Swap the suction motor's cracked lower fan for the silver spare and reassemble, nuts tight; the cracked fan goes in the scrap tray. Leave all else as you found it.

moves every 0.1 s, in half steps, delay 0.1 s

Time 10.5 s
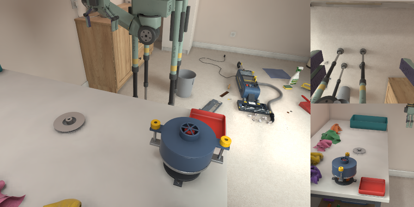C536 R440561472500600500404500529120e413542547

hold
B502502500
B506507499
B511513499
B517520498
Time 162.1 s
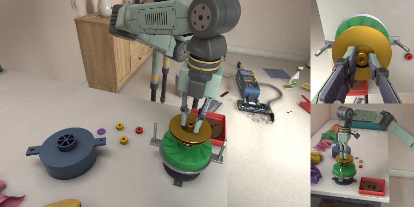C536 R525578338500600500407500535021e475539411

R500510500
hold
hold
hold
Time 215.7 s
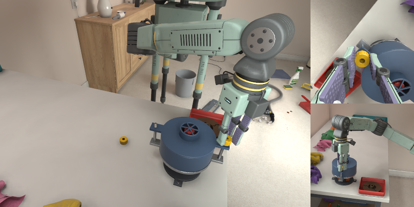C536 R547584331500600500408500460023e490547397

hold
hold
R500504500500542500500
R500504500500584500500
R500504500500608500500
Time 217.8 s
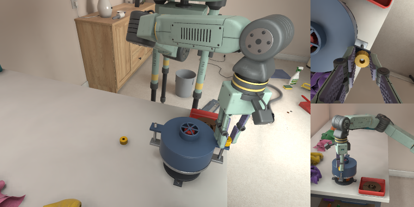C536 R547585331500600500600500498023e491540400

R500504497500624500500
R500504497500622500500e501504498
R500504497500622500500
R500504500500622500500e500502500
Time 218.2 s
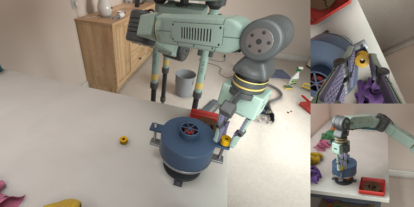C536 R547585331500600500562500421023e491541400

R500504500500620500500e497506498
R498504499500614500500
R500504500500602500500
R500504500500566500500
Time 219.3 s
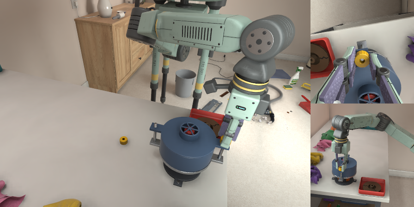C536 R547585331500600500454500411023e491539401

R500502500500458500510
R500504500500416500500
R500504500500390500500
R500500500500380500500
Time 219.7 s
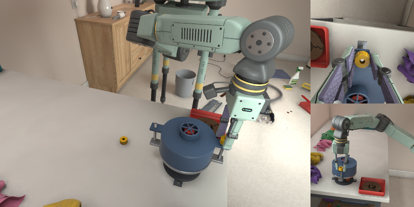C536 R548585331500600500491500400031e491540400

R500500500500378500500
R500500500500374500500
R500500500500378500500
R500500500500376500500
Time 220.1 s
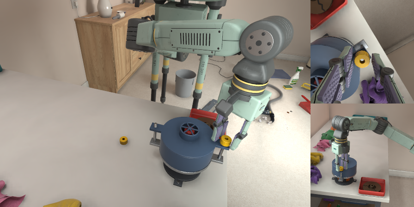C536 R547585331500600500571500430033e490545398

R500500500500376500500
R500500500500376500500
R500500500499378502500
R500500500499376502500
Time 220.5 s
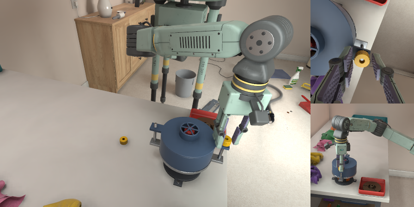C536 R547585331500600500599500511033e490549396

R500500500500376500500
R500500500502378501500e503498500
R500500500500376500500
R502498501500376500500
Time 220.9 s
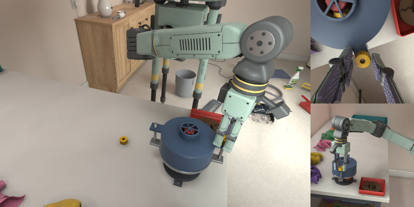C536 R547585331500600500553500585033e490551396

R500502500500378500500
R501500498500378500500e500492503
R500500500500378500500
R500498500500378500500
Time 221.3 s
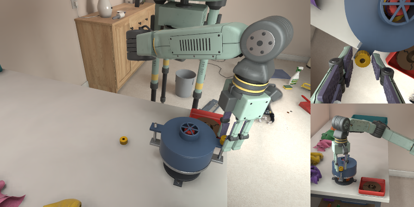C536 R548585331500600500469500595033e490551395

R500502500502376501500
R500500500500378500500e503486502
R500500500500386500500
R497498500500404500487
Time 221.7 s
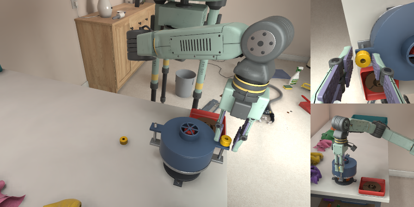C536 R548585331500600500406500535033e490551395

R500502500500480500500
R500500500500558500500
R500498500500604500500
R500498500500618500500
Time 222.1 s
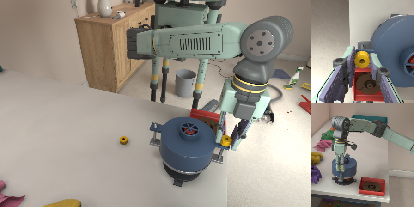C536 R547585331500600500407500537024e490551396

R500500500500622500500
R500500500500624500495
R500500500500624500500
R500500500500626500500
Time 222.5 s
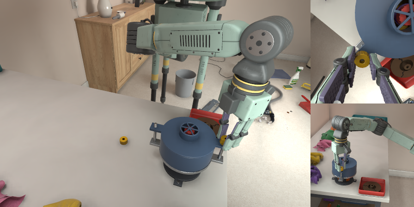C536 R547585331500600500469500595024e490547397

R500500500499626502500
R501500498500622500500
R501500498500624500500
R501500498500624500500e502490504
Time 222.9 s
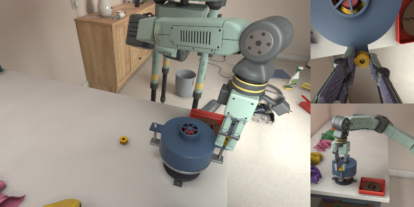C536 R547585331500600500556500583023e491543399

R501500498500624500500
R501500498499624502500e502496501
R501500498499622502500e500506497
R501500498500624500500
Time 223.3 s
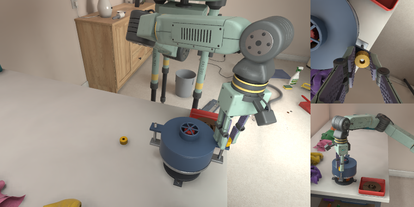C536 R547585331500600500600500508023e491540400

R501500498500624500500e502498501
R501500498499626502500e500502500
R501500498499624502500e501504498
R501500498500626500500e500506497
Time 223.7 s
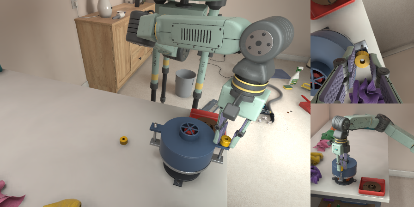C536 R547585331500600500568500427023e491541400

R500500500500624500500
R500500500500624500500
R500500500500616500500
R500500500500604500500
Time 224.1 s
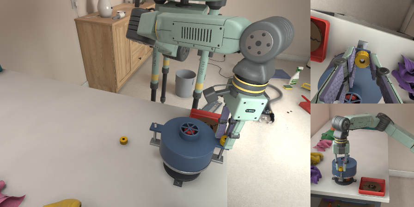C536 R547585331500600500486500401023e491539400

R500500500500564500500
hold
R500500500500504500500
hold
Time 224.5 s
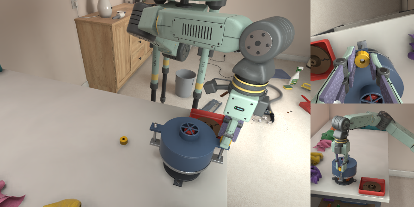C536 R547585331500600500450500413023e492536402

hold
R500500500500458500510
R500500500500414500500
R500500500500388500500
R500500500500382500500
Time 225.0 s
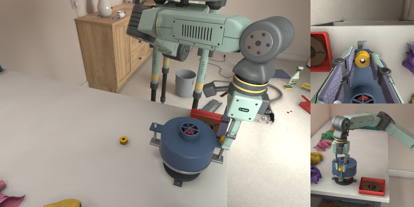C536 R547585331500600500478500402031e492538401

R500500500500378500500
R500500500500376500500
R500500500500374500500
R501500498500374500500
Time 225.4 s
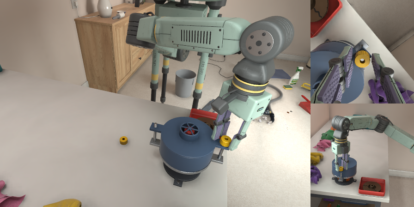C536 R547585331500600500559500420034e491543399

R500500500500378500500
R500500500500376500500
R500500500500378500500
R500500500500376500500
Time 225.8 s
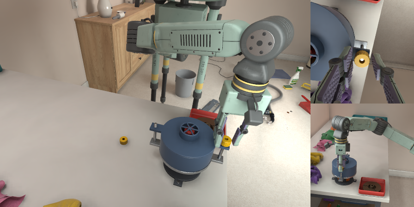C536 R547585331500600500600500497034e490547397

R500500500500374500500
R500502500500376500500e500524490
R500500500500376500500e501512496
R500502500500374500500e499498502
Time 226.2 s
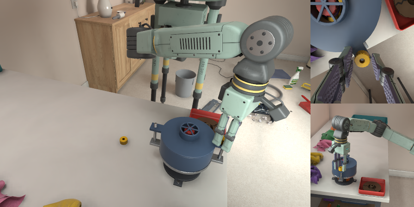C536 R547585331500600500566500575034e490551396

R500498500500376500500
R500498500500378500500
R500502500500376500500e501502498
R500500500500376500500e500490503
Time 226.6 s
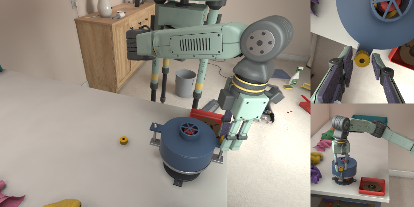C536 R547585331500600500481500598034e490552395

R500500500500376500500
R500500500500378500500
R500502500500386500500e500500500
R500500500500404500486e501484506
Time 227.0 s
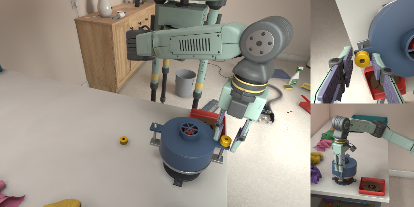C536 R547585331500600500412500547034e490552395

R500498500499480502500
R500500500500558500500
R500500500500604500500
R502500501500620500500
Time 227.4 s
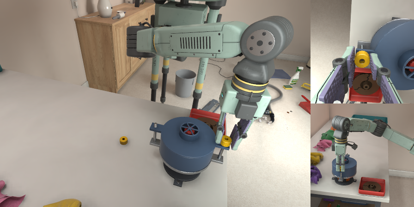C536 R547585331500600500404500528025e490549396

R502500501500624500500
R503500500500626500494
R501500498500624500500
R501500498498624499500
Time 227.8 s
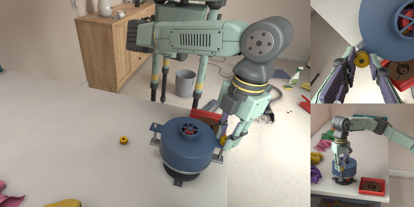C536 R547585331499600500461500592024e490545398

R501500498498624499500
R501500498498622499500e501488506
R501500498499626502500e503494502
R501500498499624502500
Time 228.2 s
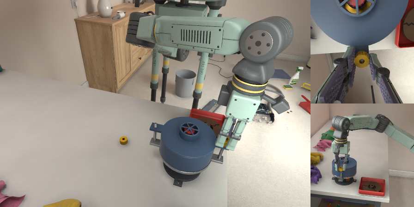C536 R547585332500600500548500588024e491542399

R501500498497626500500e498502499
R500500497497626500500
R500500497498624499500e500500500
R500500497500626500500e500502500
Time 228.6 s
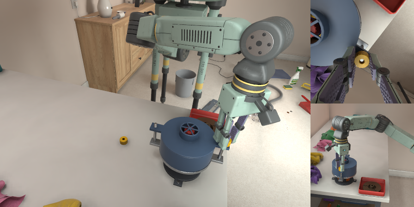C536 R548585332500600500598500518024e491541400

R500500497500626500500
R498500499500622500500e498502499
R498500499499624502500
R498500499500626500500e499498502
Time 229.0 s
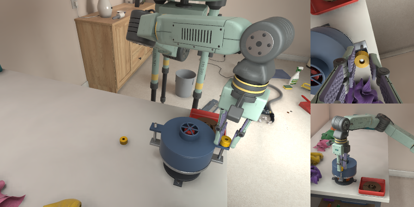C536 R548585331500600500576500435023e491541400

R500500500500624500500e498504499
R500500500500626500500
R500500500499620502500
R500500500499604502500
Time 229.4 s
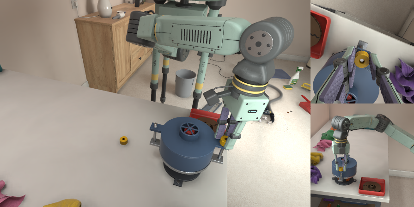C536 R547585331500600500496500400023e491540400

R500500500500562500500
R500500500500524500500
hold
hold
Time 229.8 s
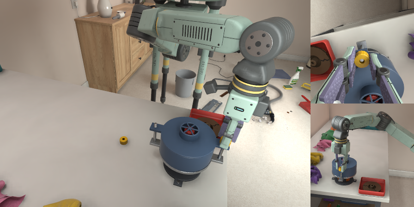C536 R547586331500600500449500414023e492537401

R500500500500460500510e495516494
R500500500500418500500
R500500500500396500500
R502500501500388500500
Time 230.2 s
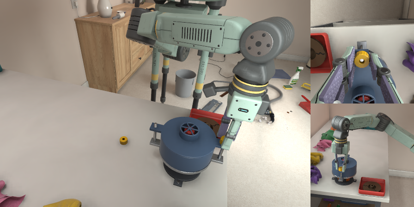C536 R547585331500600500475500403028e491540400

R500500500500384500500
R500502500500382500500
R500500500500382500500
R500500500500384500500
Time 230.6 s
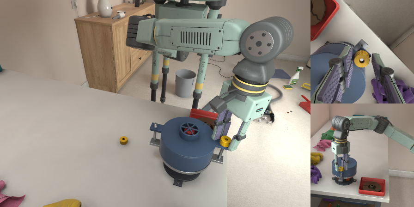C536 R547585331500600500554500416034e490544398

R500500500500384500500
R500500500500382500500
R500500500500384500500
R500500500500382500500
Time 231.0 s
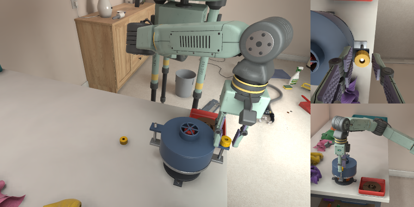C536 R547585331500600500599500483034e490548397

R500502500500384500500
R500500500500382500500
R500500500500382500500e501502498
R500500500500384500500
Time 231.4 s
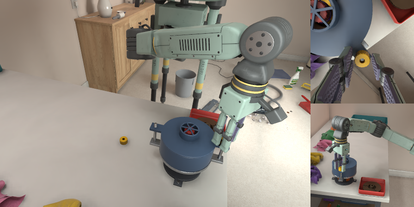C536 R547586331500600500577500564034e490551396

R500500500499384502500
R500500500500384500500
R500500500500380500500e503494500
R500500500500382500500e501484506
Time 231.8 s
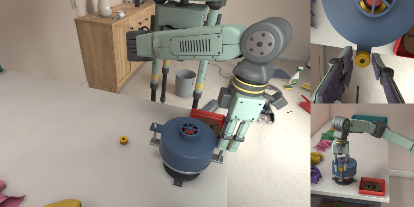C536 R547585331500600500504500600034e490552395

R500500500500382500500
R500500500500384500500
R500502500500390500500
R500500500500408500481e499486504
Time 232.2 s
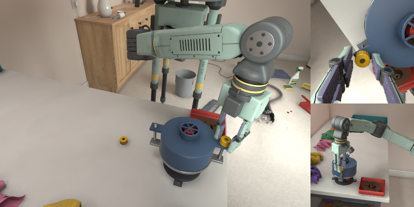C536 R547586331500600500428500570034e490552395

R500500500500482500500
R500498500500560500500
R500500500500604500500
R502500501500620500500
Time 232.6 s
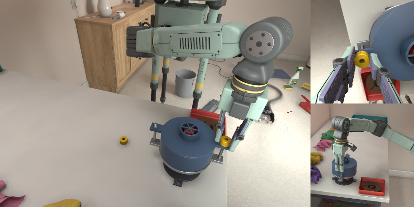C536 R547586331500600500417500555025e490549396

R501500498500624500500
R501500498500626500500
R501500498500622500500
R501500498499622502500
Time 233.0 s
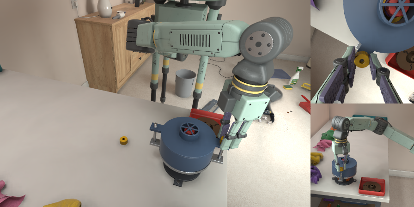C536 R547586331500600500490500599023e490545398

R501500498499624502500
R501500498498624499500e502486507
R501500498498624499500e499494504
R501500498497624500500e499498502
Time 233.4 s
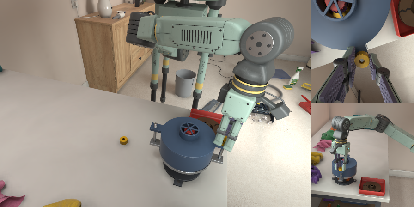C536 R547586332500600500570500571023e491541400

R501500498499622502500e500504497
R500500497500626500500
R500500497500624500500e501502498
R498500499500624500500e500502500
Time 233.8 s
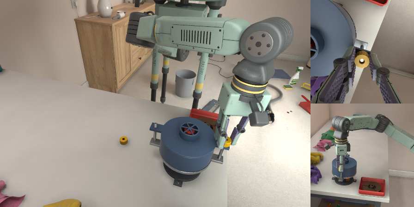C536 R547586331500600500599500490023e491541400

R500500500499624502500
R500500500499624502500e500502500
R500500500500624500500
R500500500500624500500e498504499
